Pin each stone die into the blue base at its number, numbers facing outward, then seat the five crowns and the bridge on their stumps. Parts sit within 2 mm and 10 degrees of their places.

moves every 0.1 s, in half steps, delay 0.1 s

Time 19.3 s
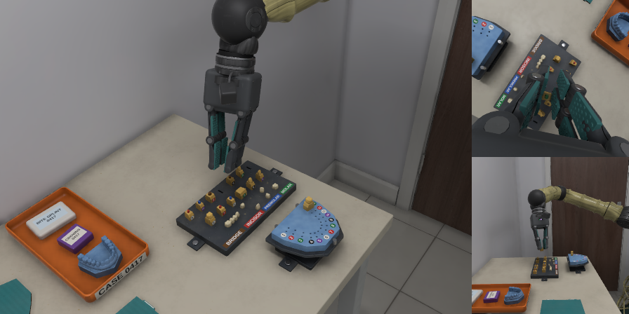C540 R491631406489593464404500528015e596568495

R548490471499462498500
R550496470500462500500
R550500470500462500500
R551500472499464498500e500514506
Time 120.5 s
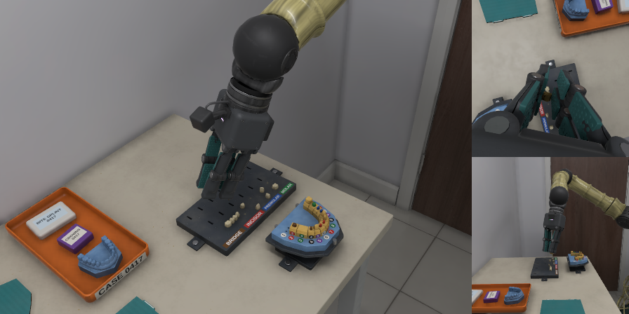C540 R487631390464593490472500596015e591539473

R532498489500536500500
R532500489500536500500e508460469
R534500489500536500500e506464467
R534500489500536500500e507464463
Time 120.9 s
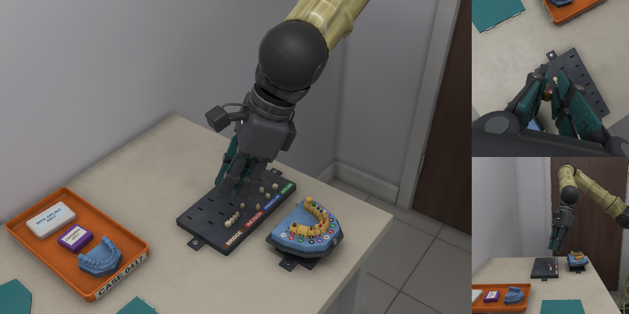C540 R495630387462592501503500600015e594530466

R534500489499536498500e506462461
R535500491499538498500e506464459
R535500491500538500500e506464459
R536502488502536499500e503468458
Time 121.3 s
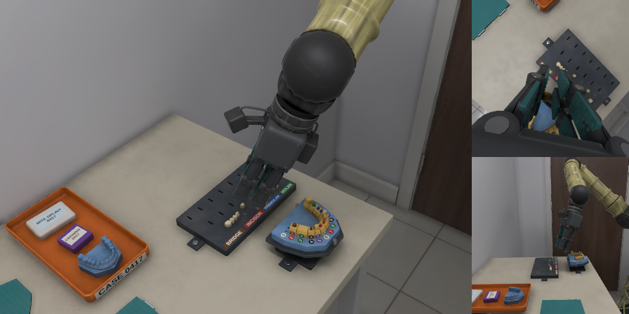C540 R501630385464593510528500596015e595522457

R532504489502534499500
R527520491499530498500
R517534495500522500500
R508536498500510500500
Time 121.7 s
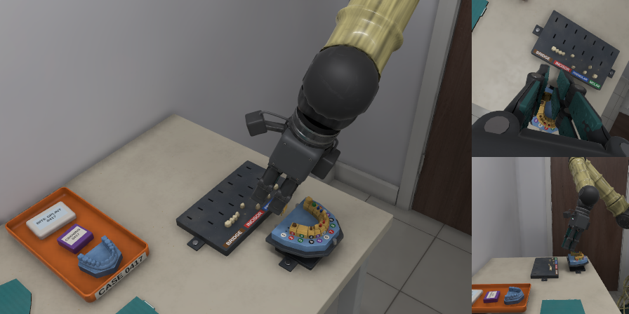C540 R508633383467592519550500587015e594517449

R502530499e482508496
R502516499e489510505
hold
hold
